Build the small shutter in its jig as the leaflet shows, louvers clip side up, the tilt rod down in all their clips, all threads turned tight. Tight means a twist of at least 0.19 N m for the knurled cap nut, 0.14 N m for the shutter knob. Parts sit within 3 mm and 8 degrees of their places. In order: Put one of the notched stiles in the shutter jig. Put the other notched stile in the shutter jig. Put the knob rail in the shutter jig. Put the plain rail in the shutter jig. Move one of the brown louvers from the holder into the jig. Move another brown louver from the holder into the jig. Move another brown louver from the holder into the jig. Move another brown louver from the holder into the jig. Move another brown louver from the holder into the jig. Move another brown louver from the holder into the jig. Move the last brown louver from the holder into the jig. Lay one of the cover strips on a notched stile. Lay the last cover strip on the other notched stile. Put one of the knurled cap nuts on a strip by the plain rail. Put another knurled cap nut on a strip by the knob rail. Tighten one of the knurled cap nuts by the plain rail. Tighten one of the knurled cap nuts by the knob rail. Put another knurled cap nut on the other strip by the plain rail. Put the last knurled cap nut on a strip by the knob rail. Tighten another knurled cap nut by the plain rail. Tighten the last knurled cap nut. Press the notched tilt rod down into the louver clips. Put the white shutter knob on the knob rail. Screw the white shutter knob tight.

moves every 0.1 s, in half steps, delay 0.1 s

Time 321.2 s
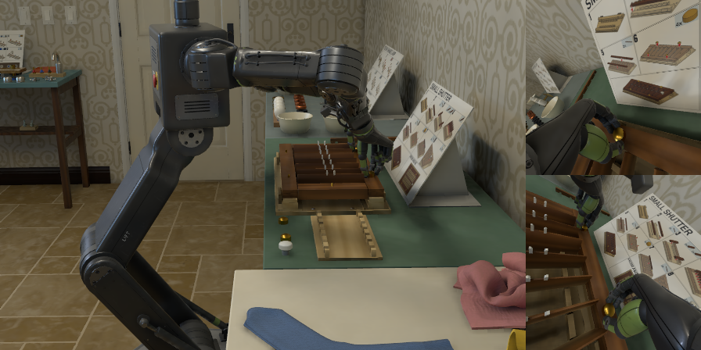C518 R567629669500600502572499569020t515527625i524563626m506562626r490540566l479539559e534548583 L569628734501600501428501430020t515472625i524435626m507439626r490460566l479461560e499580773

Rt501509498i499494498m500498499 Lt500493499i500505499m500502499
Rt502518495i499489497m500495497r500500497l500501498 Lt501484495i499510497m499505496r500500498l500500498
Rt502521494i499488497m500493496l501500497 Lt502479493i499512496m499508495r500500497
R496498501500526500500t502519494r500500497l501501497 L500498500500528500500r500500497l501500497
R496498501500570500500r500500497l501501497e516528526 L503496500500570500500i498512497r500500497
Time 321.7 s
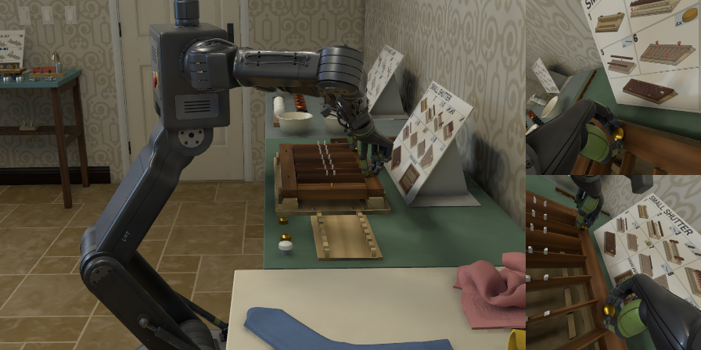C518 R567630669500600502577499563016t514530624i525562626m506561625r490540563l479539557e534549583 L569628734501600501423501436016t515469624i525436625m506441625r490460563l479460558e498580775

R497498503500598500500t504519494i497488496m499492497r500500497 L503496500499598498500t503479493i497513496m500508497r500500497l501500498e455474565
R500498503499608498500t506521493i497487496m499489495r500500497l500500498 L504496499499608498500t502477492i497514496m500508497r500500497l500500498
R500498500499592498500t509524491i497487495m499486493r500500497l500500498 L505496496499594498500t500474490i497516494m500507497r500500497l500500498
R499498496499552498500t512524491l500500498 L502494493497550497500t497474490i498517494m500504498l500500498
